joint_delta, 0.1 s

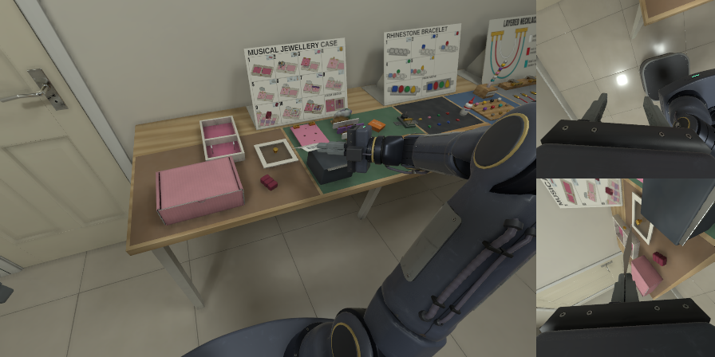R joints 11 14 -28 105 71 68 -19, 497 -299 992, 65 69 -32, -42 -3 -91, 0. L joints -45 -22 -40 102 -34 96 -17, 282 372 1032, 0 0 -100, -35 -94 0, 65. Torso joints 405. Base. Camera 48 -21 1418, 65 -18 -74, -27 -96 0

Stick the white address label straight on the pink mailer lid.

R433475543574546386486499 B500500500
